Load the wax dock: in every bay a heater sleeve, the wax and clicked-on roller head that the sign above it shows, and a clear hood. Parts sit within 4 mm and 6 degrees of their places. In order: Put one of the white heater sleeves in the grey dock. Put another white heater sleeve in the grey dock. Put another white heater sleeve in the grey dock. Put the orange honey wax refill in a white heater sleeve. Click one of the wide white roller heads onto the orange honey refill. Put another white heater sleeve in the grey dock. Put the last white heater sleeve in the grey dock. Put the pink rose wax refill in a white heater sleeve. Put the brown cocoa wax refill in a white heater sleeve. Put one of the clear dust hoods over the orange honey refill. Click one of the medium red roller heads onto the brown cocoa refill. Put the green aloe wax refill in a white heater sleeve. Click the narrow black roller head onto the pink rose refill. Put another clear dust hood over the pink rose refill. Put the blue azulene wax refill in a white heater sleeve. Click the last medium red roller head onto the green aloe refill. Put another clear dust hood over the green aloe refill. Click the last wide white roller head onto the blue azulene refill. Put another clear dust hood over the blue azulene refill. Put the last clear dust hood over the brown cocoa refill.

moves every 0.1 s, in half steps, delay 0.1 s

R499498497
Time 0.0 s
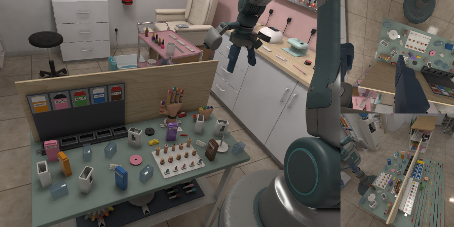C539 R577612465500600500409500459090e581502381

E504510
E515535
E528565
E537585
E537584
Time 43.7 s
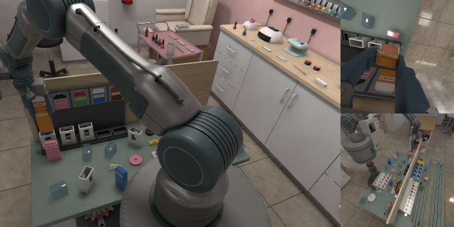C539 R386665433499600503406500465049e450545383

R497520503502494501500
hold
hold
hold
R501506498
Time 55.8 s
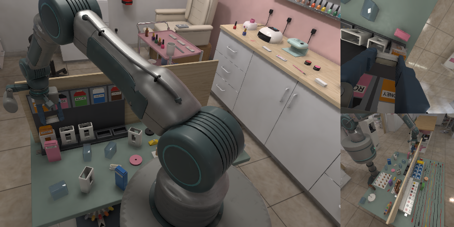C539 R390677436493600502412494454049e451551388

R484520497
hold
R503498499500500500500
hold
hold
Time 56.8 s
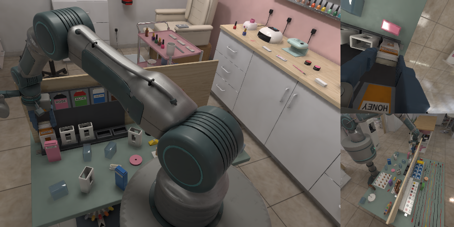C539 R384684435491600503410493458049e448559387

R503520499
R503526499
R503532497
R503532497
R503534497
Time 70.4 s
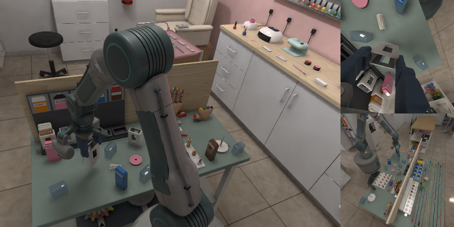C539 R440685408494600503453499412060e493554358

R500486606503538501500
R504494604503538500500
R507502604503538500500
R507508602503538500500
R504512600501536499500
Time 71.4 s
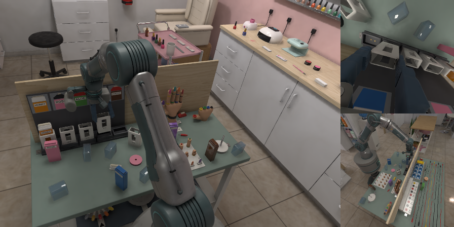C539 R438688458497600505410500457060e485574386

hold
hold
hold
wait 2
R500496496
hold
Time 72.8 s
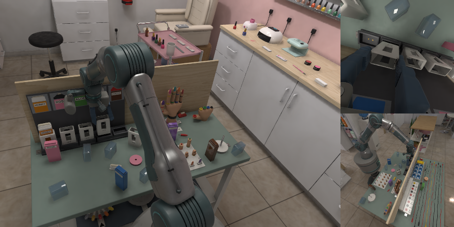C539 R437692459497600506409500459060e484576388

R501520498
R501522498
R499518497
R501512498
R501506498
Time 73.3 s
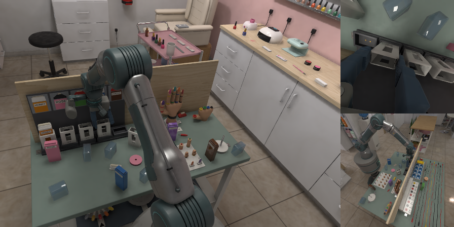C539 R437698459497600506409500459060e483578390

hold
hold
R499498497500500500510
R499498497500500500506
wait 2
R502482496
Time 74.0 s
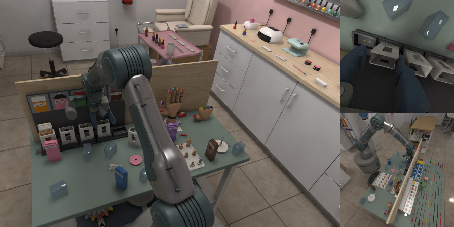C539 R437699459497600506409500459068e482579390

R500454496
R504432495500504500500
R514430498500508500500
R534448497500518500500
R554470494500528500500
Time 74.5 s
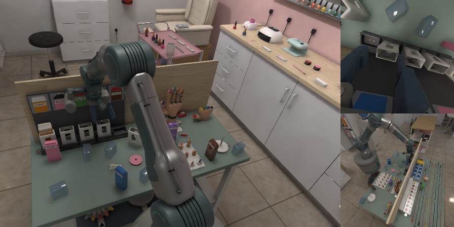C539 R438688459497600506408500462066e485574387

R567486493498536499507
R573492493498538499500
R573494494496538499500
R572494495496540499500
R569496496498540498500
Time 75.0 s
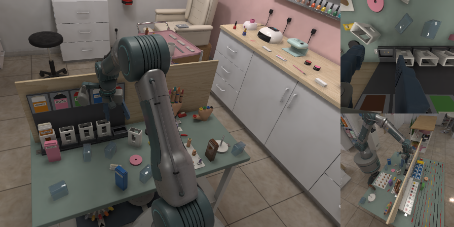C539 R455684458499600505400499491073e494567384

R566498497498538498500
R560498498498538500500
R553500501500536500500
R539510500500528498500
R523526500499516498500
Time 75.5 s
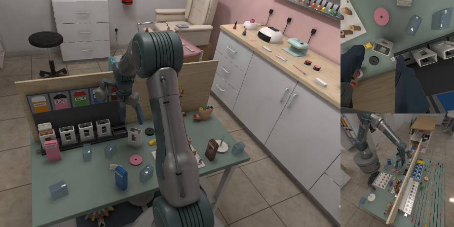C539 R471684458500600504404499526073e502564384

R510530499500508500500
hold
hold
hold
hold
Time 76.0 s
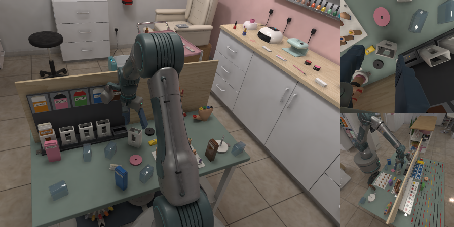C539 R475689459500600503406499534073e502566386

R503522497
R505546496501500497500
R503556497
R501546496
R502532495
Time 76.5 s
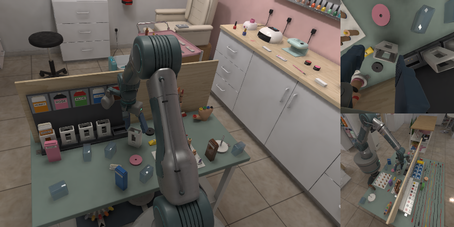C539 R475697459502600504406500534073e501569389

R503518497500500500482
R505506496
hold
R503498497
hold
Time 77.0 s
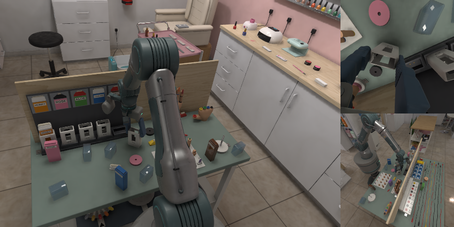C539 R476702458502600503406500534060e500571392

hold
R501498497500500500493
R501498497500498500504
hold
hold
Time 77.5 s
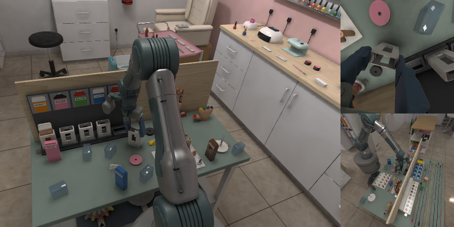C539 R476702458502600503406501533060e500571392

R499470498
R497444497500498500500
R491438499503488501500
R485454499500478500500
R477470505500470500500
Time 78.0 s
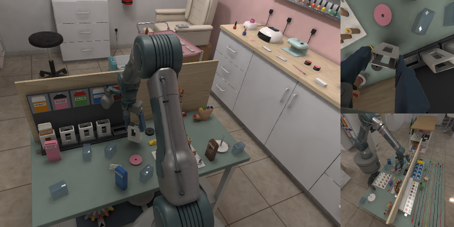C539 R475693458501600504404500528060e501568388

R470478510500464500500
R466482513500462500500
R465484513500462500500
R465484514500464502500
R464484514500464502500
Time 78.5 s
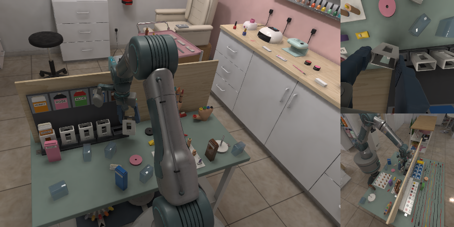C539 R467688462500600504400500496060e499568388

R465486515500462500500
R465492515500464500500
R468494516500468500500
R471496513502474501500
R480512508502482501500
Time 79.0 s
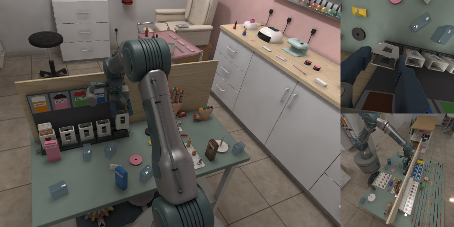C539 R458686466499600503406500465060e495572390

R488526504502490501500
R496522500
hold
hold
hold
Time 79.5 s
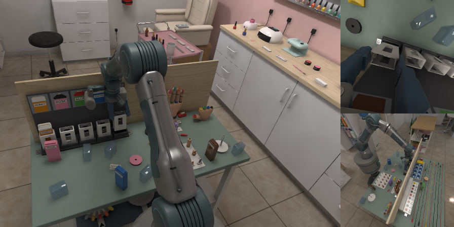C539 R455691467498600504409500459060e493575392

hold
R502506496
R502516495499500497500
R502520496
R501520498
R502520496
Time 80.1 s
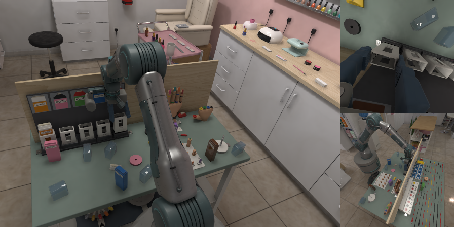C539 R456694467499600503409501459060e492577393

R502522496
R501516498
R501510498
hold
hold
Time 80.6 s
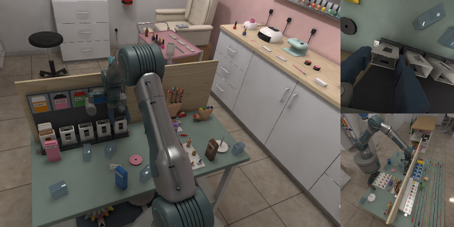C539 R456699467499600503409501459060e491579395

R499500497500500500510
R499500497500500500506
hold
hold
R500480496
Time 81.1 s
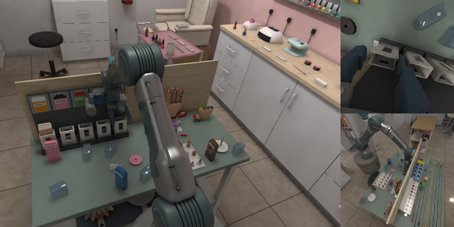C539 R456699467499600504409501459066e491579395

R500452496
R490432489
R476428480
R453444463500502500500
R428466446
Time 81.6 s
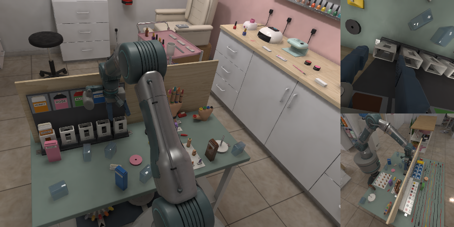C539 R454688465499600504409501459066e492574390

R412482432500504500500
R407486428502504501500
R406486429501504503497
R407488428501504503500
R408488429501504503500
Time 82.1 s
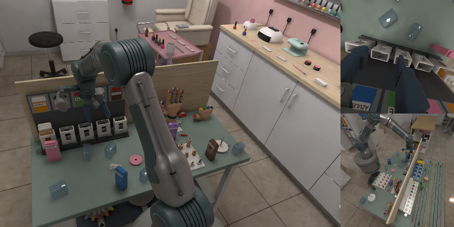C539 R432682450499600505408501462066e483570381

R407488430501504503500
R407490431501504503500
R406494432
R410496434501502503500
R416498439501504503500
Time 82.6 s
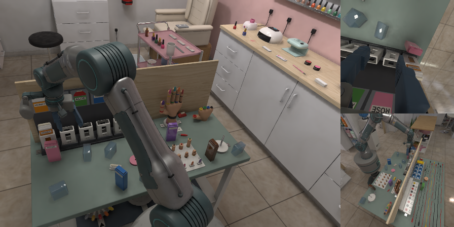C539 R407680432498600506406500465063e472572372

R435508451
R462524469
R483528488
R497514497
hold
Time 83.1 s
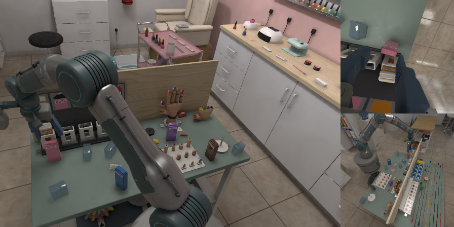C539 R392685421498600507406500467063e464576368

hold
hold
hold
hold
R504498501
hold
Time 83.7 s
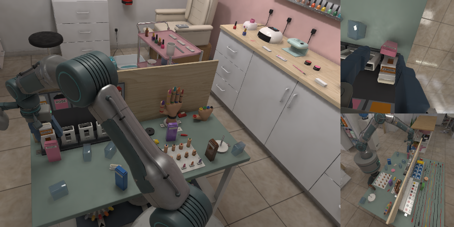C539 R392685421497600507406500467063e464576368

hold
hold
R503520499501502498500
R502542501
R500556500
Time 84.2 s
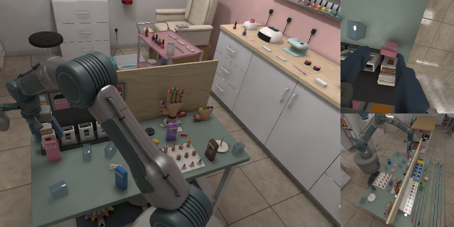C539 R392688421498600507405500467063e463577369

R503550499
R504538499
R504520499500500500481
R506508500
R506500500
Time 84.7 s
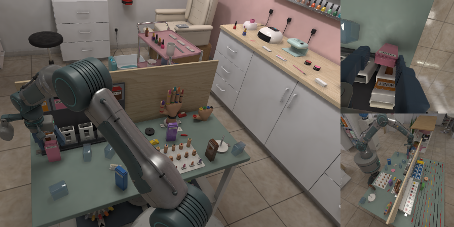C539 R392699421499600507405501467063e460582371

hold
hold
hold
R502496501501500503493
R502496501501500503504
R503496499500500500500
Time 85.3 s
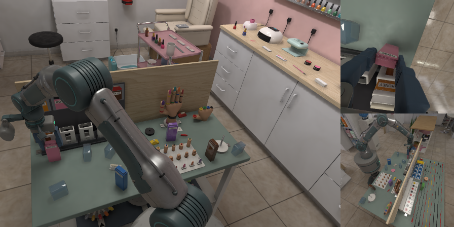C539 R393699422498600507405500467049e460582371

hold
hold
R503470499
R506442502
R517420512
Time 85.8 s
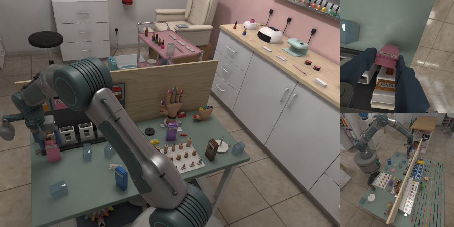C539 R393697422498600507405500467049e460581371

R530418523500498500500
R541416533500496500500
R547416542500494500500
R538422554500492500500
R522430566500492500500
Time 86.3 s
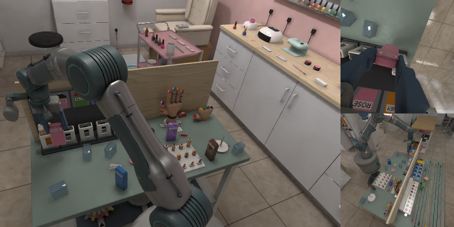C539 R400677428497600507406500465049e470572370

R507448565500492500500
R500468554500492500500
R497498533
R498518514
R501518503
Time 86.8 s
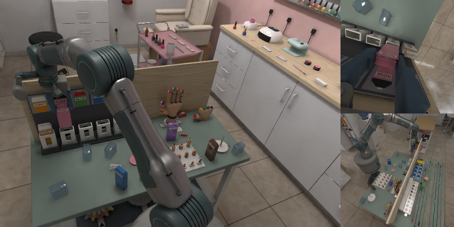C539 R403666443497600506409499459049e472574376

hold
hold
hold
R501498498
hold
hold
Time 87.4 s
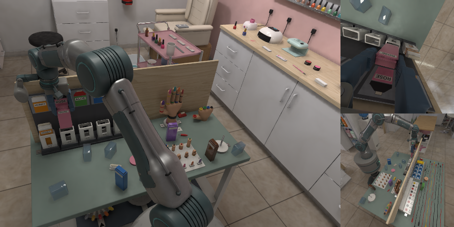C539 R403669443497600506409500459049e471575377

R500496496
hold
hold
hold
R502506501501500498500
R500514500503500497500
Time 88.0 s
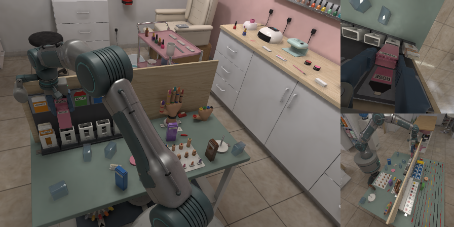C539 R402669443497600506409500459049e471575376

R501520498
R502522496
R503536499
R503552499
R500562500
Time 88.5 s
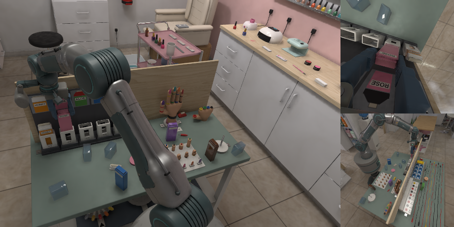C539 R402675443498600508409501459049e469577377

R501562498
R501550498
R503534499
R503520499
R503512499
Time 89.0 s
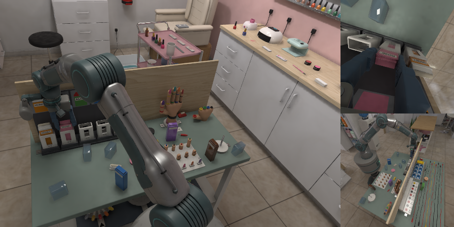C539 R402690443498600508409501459049e466583380

hold
hold
R501498498500500500510
R501498498500500500507
hold
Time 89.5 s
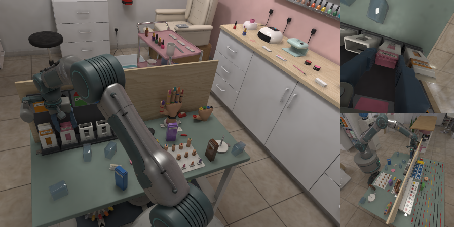C539 R402692443498600508409501459051e466583381

hold
R501494498
R501470498
R503444497
R519430497500504500500
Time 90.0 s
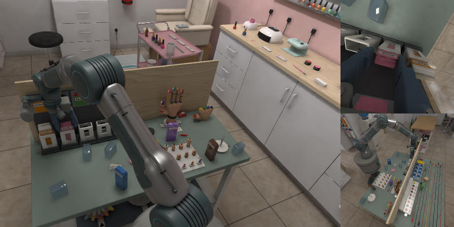C539 R402690443498600508409501459056e466583380

R539434500500510500500
R571452503500518500500
R598472504500524500500
R612488503498526499500
R615494503498528499500
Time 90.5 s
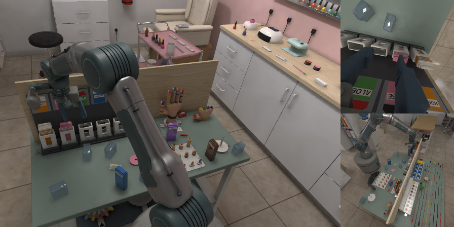C539 R415677444498600508405501470056e477571376

R613498503500528500500
R612496503500528500500
R611496503498528498500
R612496502498528498500
R612498502500528498500
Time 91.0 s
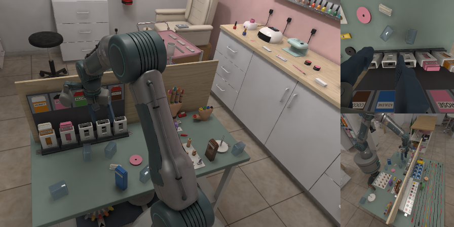C539 R445676445500600507400500495056e492562374

R612498502500528500507
R612498503498528500500
R611498503498528498500
R609500502500528498500
R611500502500528498500
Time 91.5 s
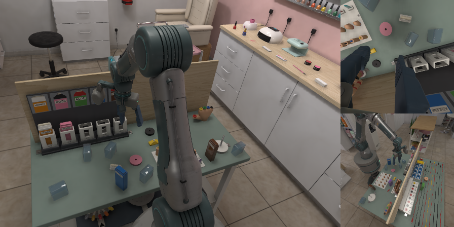C539 R474677446501600506402500520063e505556372

R612498502499528498500
R610498503500528500500
R610498502500528500500
R610498503499528498500
R610498501499528498500
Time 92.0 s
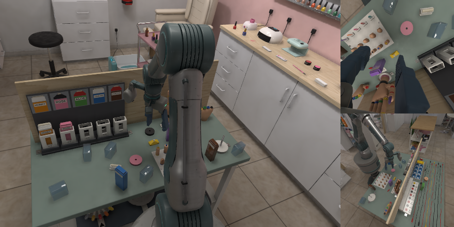C539 R503677447501600505410499544063e517554371

R611500502497528499500
R610500502500528500500
R610502503500528500500
R611502502499528498500
R610502502499528498500
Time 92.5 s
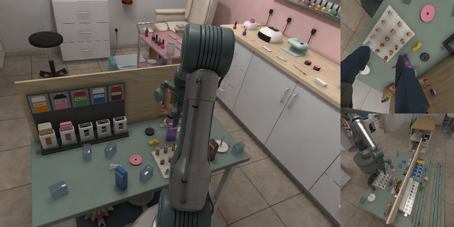C539 R532678448501600503424499566063e528554372

R610500505500526497500
R609502503501526499500
R608508503501526498500
R600516501500526497500
R570526500500518497500
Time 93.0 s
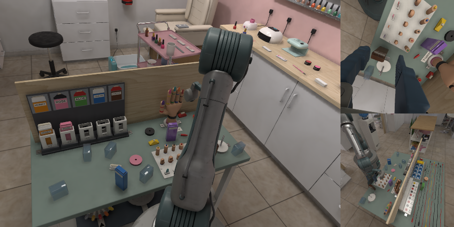C539 R561679450501600502443499582063e540557375

R538530500501510498500
R514518499501504498500
hold
R501498498
hold
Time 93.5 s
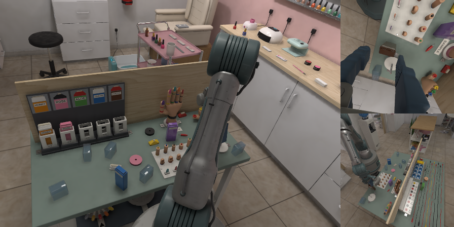C539 R572685450502600502451500587063e545560379

R501502498
R502520497
R504542493
R504554493501502498500
R503554495
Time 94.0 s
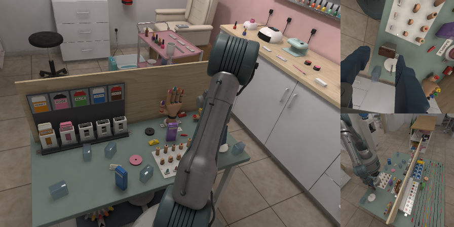C539 R572689450503600502451500587063e546562381

R500538496500500500500
R501522494500500500481
R501506494
R501500494
hold
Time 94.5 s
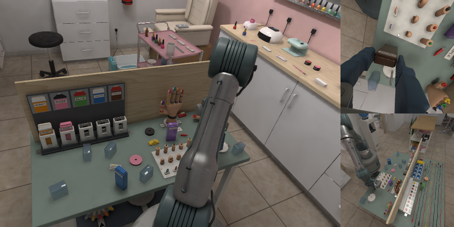C539 R573699449503600502452500587049e548565386

R502498497
R502498497500500500493
R502498497500500500504
R499498497
hold
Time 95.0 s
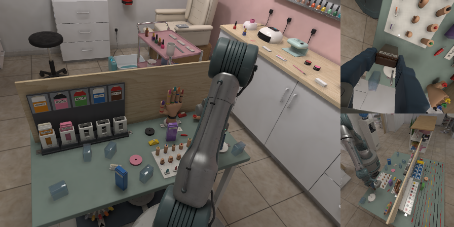C539 R573699449503600502451500587049e548565386

hold
R499470497500498500500
R494440499500496500500
R477416508500486500500
R457412515500474500500
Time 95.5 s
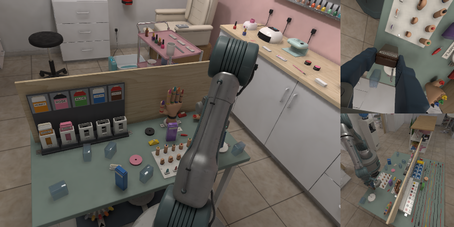C539 R572693449503600502450500587049e547563383

R438424521500466500500
R426440519500464500500
R414456515502464501500
R403464512500464503500
R395472506500464503500
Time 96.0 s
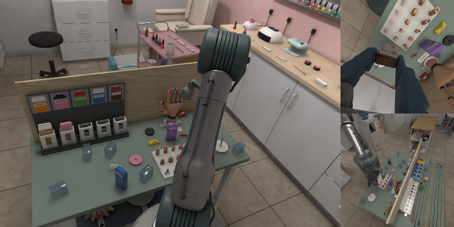C539 R556676454503600503428500569049e537556376

R394478508500464500500
R393480506500464500500
R394480508501462502500
R394480510499462503500
R393482511499464503500
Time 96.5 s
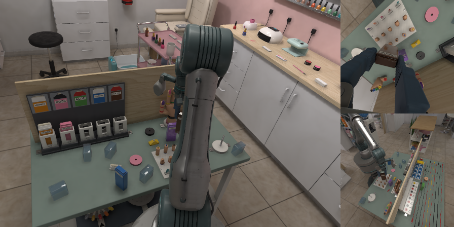C539 R528671456502600504409501542049e526555374

R393484512501464502500
R393484514501462502500
R394484514500462502500
R393486517500464502500
R393488517500464502500
